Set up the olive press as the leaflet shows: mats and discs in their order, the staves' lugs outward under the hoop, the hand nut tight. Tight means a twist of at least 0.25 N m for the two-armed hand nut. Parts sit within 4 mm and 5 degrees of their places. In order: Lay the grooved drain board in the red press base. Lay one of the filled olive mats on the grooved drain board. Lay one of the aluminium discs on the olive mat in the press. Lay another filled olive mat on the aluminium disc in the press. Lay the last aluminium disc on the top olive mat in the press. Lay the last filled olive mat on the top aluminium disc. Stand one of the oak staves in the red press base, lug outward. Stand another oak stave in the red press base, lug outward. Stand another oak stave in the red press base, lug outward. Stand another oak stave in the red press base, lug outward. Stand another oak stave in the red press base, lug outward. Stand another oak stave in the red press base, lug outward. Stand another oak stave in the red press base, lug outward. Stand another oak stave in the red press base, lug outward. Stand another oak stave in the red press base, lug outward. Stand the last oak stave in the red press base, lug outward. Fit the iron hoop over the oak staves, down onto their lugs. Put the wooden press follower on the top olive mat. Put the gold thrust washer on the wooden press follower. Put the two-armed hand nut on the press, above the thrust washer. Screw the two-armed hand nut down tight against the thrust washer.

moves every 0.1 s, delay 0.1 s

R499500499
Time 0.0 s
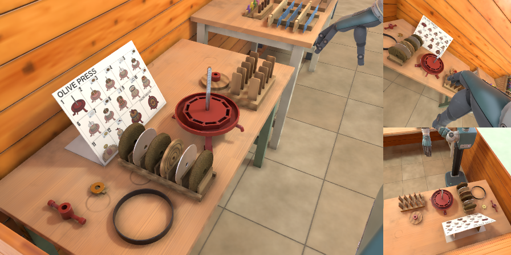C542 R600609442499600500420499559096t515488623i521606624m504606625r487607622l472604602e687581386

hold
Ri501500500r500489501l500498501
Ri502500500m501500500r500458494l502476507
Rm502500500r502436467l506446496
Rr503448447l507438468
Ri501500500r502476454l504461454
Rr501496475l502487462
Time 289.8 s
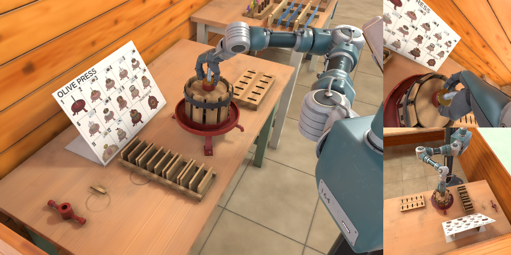C542 R512654480505600508429498570042t514517625i524574625m506575626r490542557l478541552e611611459

Rt500494500i500505500m500507499r500499501l500500501
Rt501494500i500506500m500508499r500500503l500500503
Rt501496500i500505500m500506499r500499504
Rt501499500m500502500l501498505
R500498499
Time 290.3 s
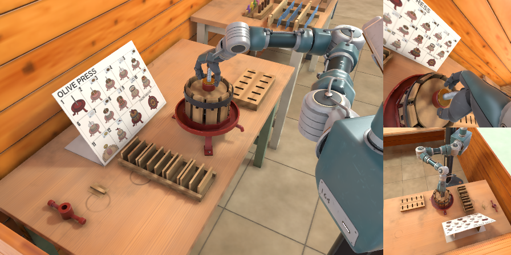C542 R512654481505600508429498570055t515511625i524581625m506582625r490541561l478541556e611611459

R500493499r500500502
R500487499l500500502
R499475498r500500502
R498466497t500499500i500502500m500501500r500500502
R493466492500497500500
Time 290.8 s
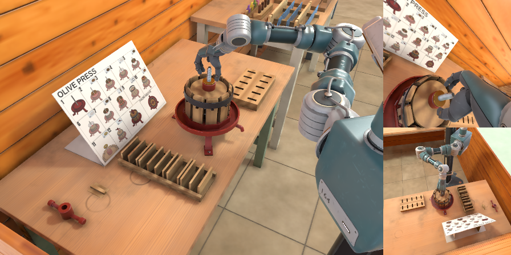C542 R512642480505600508429498570056t515511625i524582625m506582626r490541564l478539559e610609460

R487474487500495499500r500500502
R478490479499492499500r500499501e477500509
R471504473499490499500r500499501e474503510
R466514468499488500500e472503510
R464518466499488500500e468504510
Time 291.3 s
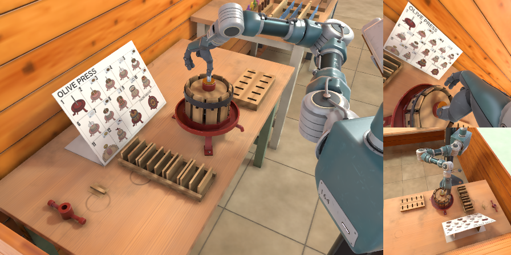C542 R500641470505600508419500559057t515511625i524583625m506583626r490540566l478539559e598608464

R464520464498487500500
R464520465498487500500
R464520465499487500500
R464520465499487500500
R465520465498487500500
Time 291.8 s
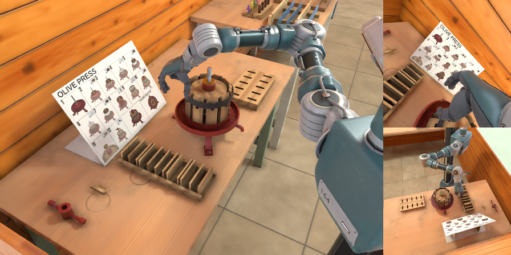C542 R481651452504600506408502538057t515511625i524583625m506583626r490540566l478539559e579610468

R465520465498487500500
R465519465499487500500
R465520465499487501500
R465520465499487501500
R465520465499487500500
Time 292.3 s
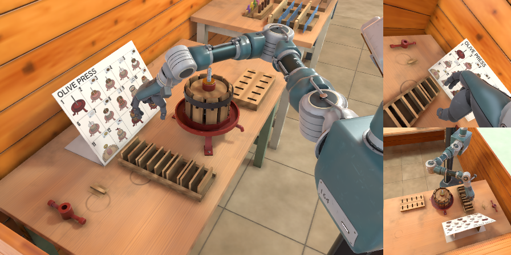C542 R461662435503600505401503515057t515511625i524583625m506583626r490540566l478539559e558614467

R465519465499487500500
R465519466498487501500
R466520466498487501500
R466520466499487501500e463511484
R466519465499487501500e463511481
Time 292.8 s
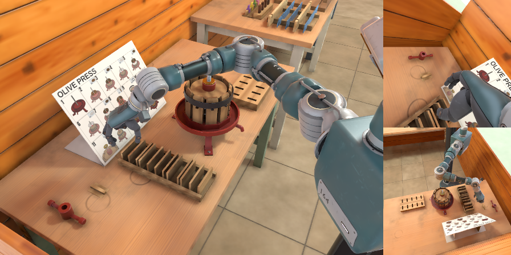C542 R442673417503600503400503491057t515511625i524583625m506583626r490540566l478539559e536621460

R465518465499487501500e463512478
R466520465499487501500e463513475
R466520466499487501500
R466518466499487501500
R466518466499488501500
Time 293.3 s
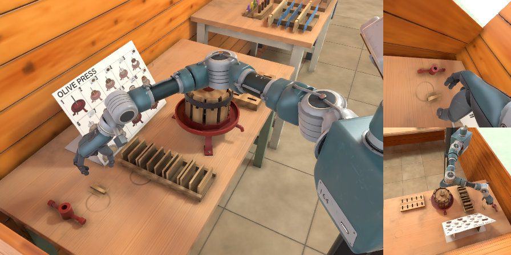C542 R421684398502600502406502465057t515511625i524583625m506583626r490540566l478539559e517627447

R465519466499488501500
R466520466499487501500
R469519469499488502500
R474516473499490502500
R481511481499493501500
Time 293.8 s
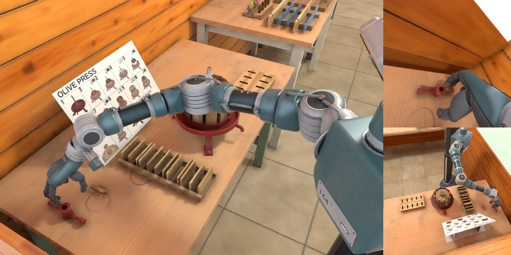C542 R404694382500600500415501447057t515511625i524583625m506583626r490540566l478539559e501635426

R489507488500496501500
R496503495500498501500
R500500498
hold
hold
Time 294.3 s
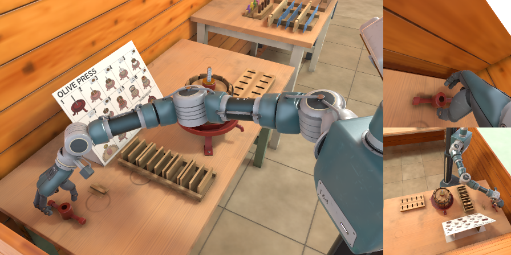C542 R402695380500600500417500445057t515511625i524583625m506583626r490540566l478539559e498637420

hold
hold
R503498500
hold
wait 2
R502503500e498499495
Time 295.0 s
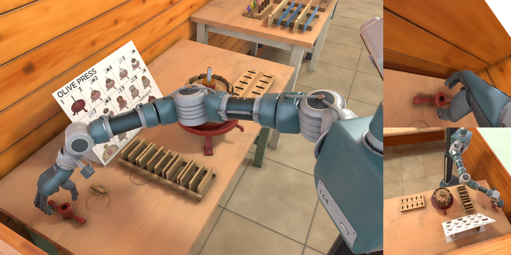C542 R402695380500600500417500445057t515511625i524583625m506583626r490540566l478539559e499637421

R502507500
R502515500
R502521500
R502518500
R502512499
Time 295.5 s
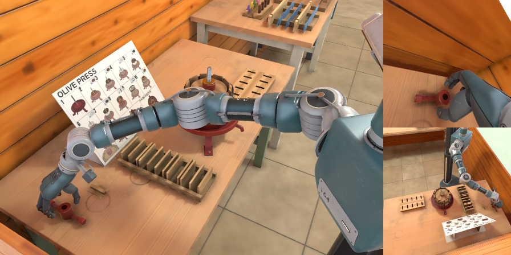C542 R402703381500600500417500445057t515511625i524583625m506583626r490540566l478539559e499640418

R502505499
hold
hold
Rt500502500i500497500m500497500
Rt500508500i500491500m500491500
Rt500511500i500488500m500488500
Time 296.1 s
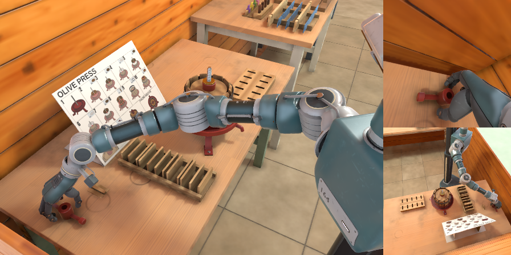C542 R402705381500600500417500445055t515511625i524582625m506582626r490540566l478539559e499640418

Rt500511500i500488500m500488500
Rt500510500i500495500m500494500
Rt500503500i500495500m500495500
Rt501507498i499497499m500496498
Rt502522493i498489497m500488495r500500498l501500498
Rt504535487i498484495m499483492r500500497
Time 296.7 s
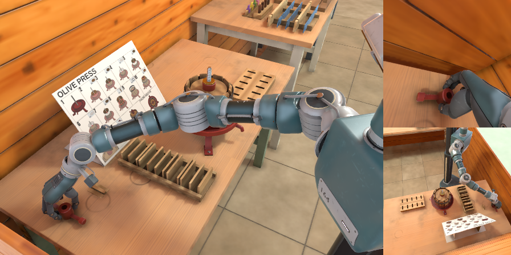C542 R402705381500600500417500445033t515522625i524570625m506570626r490540566l478539559e499640418

Ri498484495l501500497
Rt503536487i498482495m499481493r500500497
Rt503534487r500500497l500500498
Rt502527491i498486496m500485495l500500498
Rt501520495i499491498m501489497r500500497l500500498
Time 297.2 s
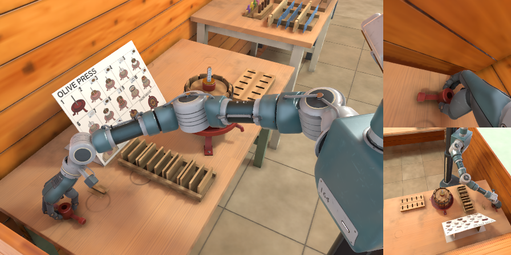C542 R402705381500600500417500445030t515523624i524568625m505569625r491540561l479540555e499640418

R502495500t500518495i499492498m501490497l500501498
R504491501t500517496m501491497r500501497l500501498
R509483506500499500500t500515497i499493499l500501498
R515477512500497500500t501516496i499492498l500501498
R523472521500496500500t501519495m499489496r499501499
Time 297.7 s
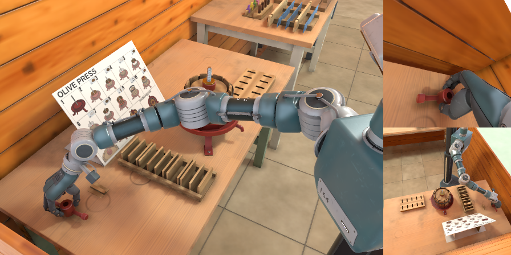C542 R405700383500600500418500443031t514522624i524568625m507569626r491541557l479541552e501638424

R531472527500495500500t502521495i498491498r499501499l500501499
R535473531500495500500t502521494m499488495
R537474532500494500500t502522494i498490497r500501499e528485539
R537474533500494500500e530485536
R537474533500494499500r500502499e531486532
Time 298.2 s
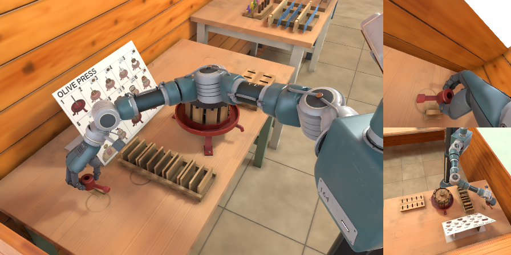C542 R423686399499600501424500436031t514523624i524568625m506569625r490542556l478542551e516631446

R537473533499494499500t502523493e531485529
R537473532499493499500t502524493i499489497m500487495e533482527
R537473532500493500500t502525493
R536473532500494500500
R536473533500494499500
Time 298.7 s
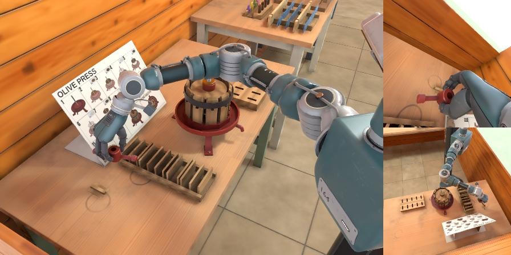C542 R442673416499600500431500427030t514523624i524568625m506569625r490543556l478542551e535622460

R537473533500494499500
R537473533500494499500t502523493i498490497
R537474533500494499500
R537475533500494500500
R537475533499493500500
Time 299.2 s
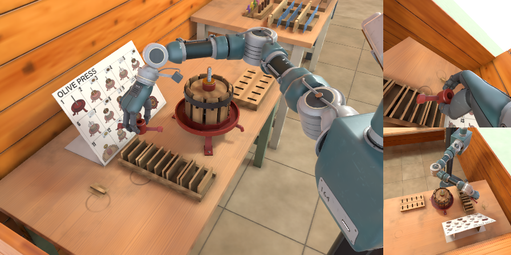C542 R461661433499600501439500420030t514523624i524568625m506569625r490543556l478542551e554613467

R537475534499494499500
R536474534500494499500
R536474533500494500500
R537473533500494500500
R537473533500494499500e524495500
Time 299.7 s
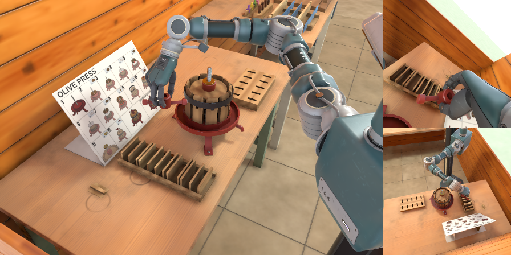C542 R480648451499600500449500414030t514523624i524568625m506569625r490543556l478542551e571606468

R536472533500494499500e519498500
R535472532500494499500
R536473532500494500500
R537475533500494500500
R536477533500494499500
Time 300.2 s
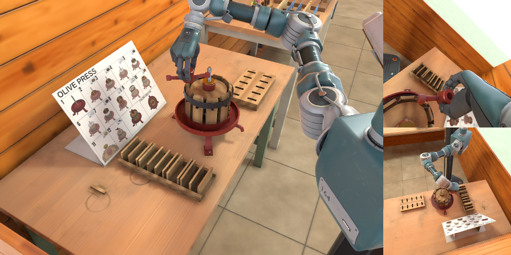C542 R499635468499600500458500409030t514523624i524568625m506569625r490543556l478542551e581604467

R533482530500495499500
R529487525500495499500
R521491518
R513495511500498499500
R506498504
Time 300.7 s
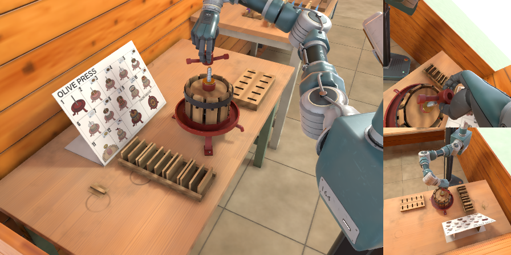C542 R512629480500600499465499406030t514523624i524567625m506569625r490543556l478542551e585603467

hold
hold
R500499499501500500500
hold
hold
R501501499500500501500
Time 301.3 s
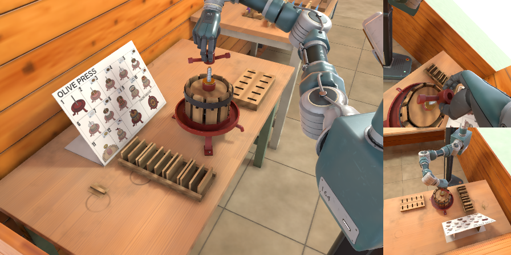C542 R513630480500600500465500406030t514523624i524567625m506569625r490543556l478542551e585602467

R502504499500500503500
R503508499500500504500
R504510500500500504500
R503512500500500503500
R501512499500500502500
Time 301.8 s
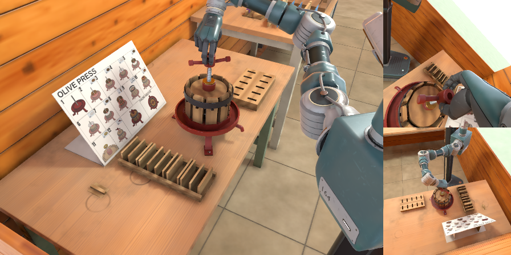C542 R514634481495600500465498406030t515523624i524567625m506569625r490543556l478542551e590604466

R500514498
R501517498
R501517499
R500515499
R500511499
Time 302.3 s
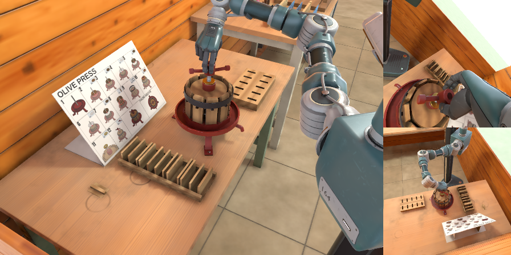C542 R514643481494600500465498406030t515523624i524567625m506569625r490543556l478542551e591605466

R501506498
R501501498
hold
Rt503524493
hold
R500501499t502519495i499492498m500490496
Rt501506499i500497500m500496499
Rt500499500i500501500m500501500
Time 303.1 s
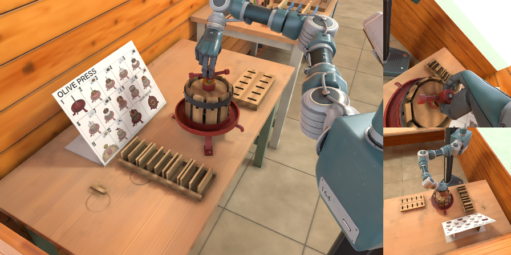C542 R514646481494600500465498406032t514522624i524568625m506570626r490543556l478542551e591606466

Rt500499500i500501500m500501500
Rt500499500i500502500m500502500
Rt500498500i500503500m500502500
Rt500495500i500506500m500506500r500499501l500499501
R500499498t500493500i500508500m500507500r500499502l500500503
Rt501496500r500498506l501498505
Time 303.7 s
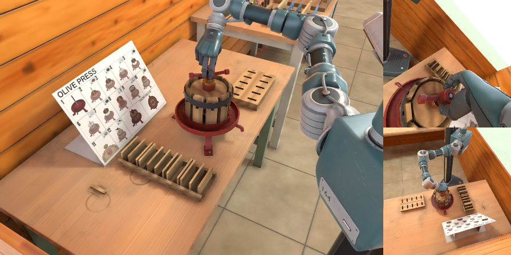C542 R514646481494600500465498406040t514518624i524573625m506575626r490543556l478541552e591606466

Rr500499504l500499503
Rr500498506l501498505
R500496499r500499505
R500491499l501499503
R500485499l500500502
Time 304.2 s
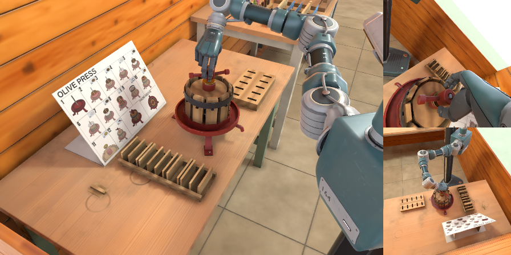C542 R514644481494600500465498406048t515515624i524578625m506579626r490540565l479539559e591605466

R500480499r500500501l500500501
R500478498
R500479498
R500485499
R500491499
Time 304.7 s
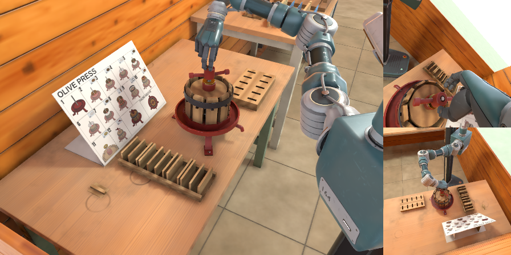C542 R514634481494600500465498406048t515515624i524578625m506579626r490540566l479539560e590604466

R500495499
hold
hold
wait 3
R499500498
hold
